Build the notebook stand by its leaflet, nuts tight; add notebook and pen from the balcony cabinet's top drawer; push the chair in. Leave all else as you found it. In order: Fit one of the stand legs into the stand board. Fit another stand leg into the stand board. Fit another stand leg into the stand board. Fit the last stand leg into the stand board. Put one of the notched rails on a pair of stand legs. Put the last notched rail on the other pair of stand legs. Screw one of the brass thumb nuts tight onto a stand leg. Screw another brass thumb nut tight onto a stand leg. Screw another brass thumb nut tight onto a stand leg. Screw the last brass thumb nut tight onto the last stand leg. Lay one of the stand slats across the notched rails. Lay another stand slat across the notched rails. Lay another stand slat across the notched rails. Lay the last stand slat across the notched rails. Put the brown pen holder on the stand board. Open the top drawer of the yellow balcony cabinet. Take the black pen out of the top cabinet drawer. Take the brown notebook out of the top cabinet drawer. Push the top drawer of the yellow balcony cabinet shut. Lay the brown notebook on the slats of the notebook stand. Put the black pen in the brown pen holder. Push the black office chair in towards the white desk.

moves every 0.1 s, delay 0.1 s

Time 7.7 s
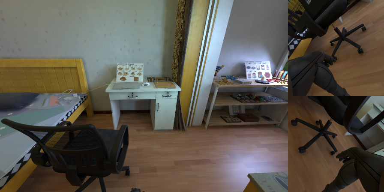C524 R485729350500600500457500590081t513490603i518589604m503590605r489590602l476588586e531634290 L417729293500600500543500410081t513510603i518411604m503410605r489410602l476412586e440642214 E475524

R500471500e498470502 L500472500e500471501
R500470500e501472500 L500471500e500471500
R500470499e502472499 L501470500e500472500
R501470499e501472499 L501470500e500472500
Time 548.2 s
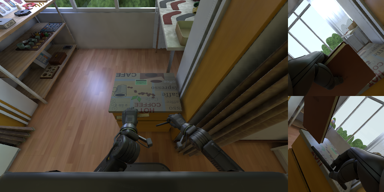C554 R537661319481592534456461581006t513529604i520549607m505546606r491536547l481535543e596617224 L489630313500588548500548412010t513474604i519451605m504451605r490452602l478454591e437630223 E500554

R499471500e500472500 L499470499e500472500
R500471499e500472499 L499471499e500472500
R500472499e500472499 L500471499e500472500
R500471499e500471499 L500471499e500472500
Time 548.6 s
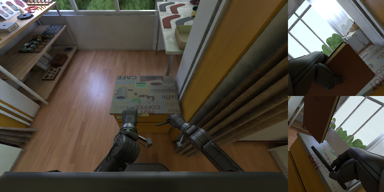C554 R537661319481592534456461581006t513529604i520549607m505546606r491536547l481535543e596617224 L489630313500588548500548412010t513474604i519451605m504452605r490453602l478454591e437630223 E500554

R499471499e500471500 L500470499e500471500
R499470499e500471500 L499470499t503468484i497520490l501502499e500471500
R499471499e500471500 L499470499e500471500
R500470500e500471500 L499470499e500471500
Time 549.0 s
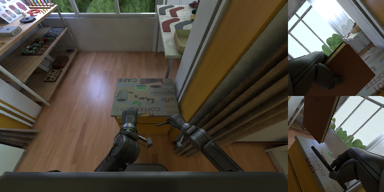C554 R537661319481592534456461581006t513529604i520549607m505546606r491536547l481535543e596617224 L489630313500588548500548412010t513474604i519451605m504452605r490453602l478454591e437630223 E500554

R500471500e500471500 L499470499e500471500
R500471500e500471500 L500471499e500471500
R499471499e500471500 L500470499e500471500
R499471499e500471500 L500470499e500471500
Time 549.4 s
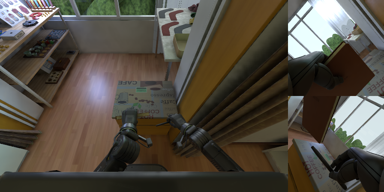C554 R537661319481592534456461581006t513529604i520549607m505546606r491536547l481535543e596617224 L489630313500588548500548412010t513474604i518451605m504452605r490453602l478454591e437630223 E500554

R499472499e500471500 L499472499e500471499
R500476499e499472500 L499476499e498471498
R500482499e498477500 L499481499e498475498
R499488499e499485500 Le498483499
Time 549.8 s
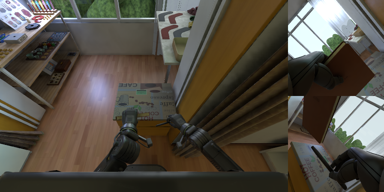C554 R537661319481592534456461581006t513529604i520549607m505546606r491536547l481535543e596617224 L489630313500588548500548412010t513474604i518451605m504452605r490453602l478454591e437630223 E500554

Ll500501500
hold
hold
R500499500
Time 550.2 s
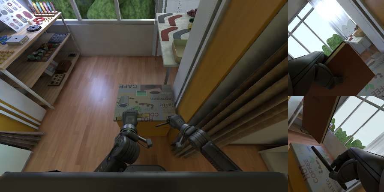C554 R537663319481592534456461581006t513529604i520549607m505546606r491536547l481535543e596617224 L489632313500588548500548412010t513474604i518451605m504451605r490453602l478454591e436630223 E500554

hold
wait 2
R503489497507496505500 L489506502495503503500
R506479495514491509500 L477515505490505506500
R508471494521487511500 L463526509484509510500
